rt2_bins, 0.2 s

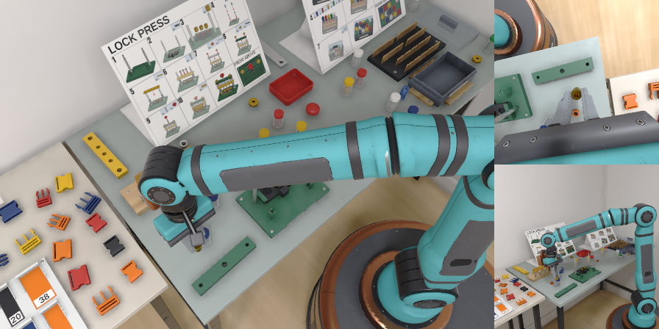R 563 280 102, -19 8 -98, 35 94 0, 19. Camera 304 525 949, 26 -47 -84, -88 -48 0

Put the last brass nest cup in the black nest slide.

0 117 117 134 128 128 70 254
